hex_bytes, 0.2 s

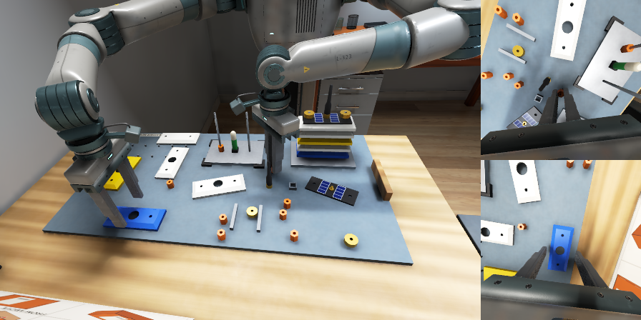R -296 426 366, 0 100 0, -14 0 -99, 73. L 51 440 492, 0 100 -1, -46 0 89, 15. Base. Camera 1344, -6 64 76, 100 9 0

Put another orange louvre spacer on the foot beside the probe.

8008008008008008006E181C8A06467FD7FD8F1ECF800800800
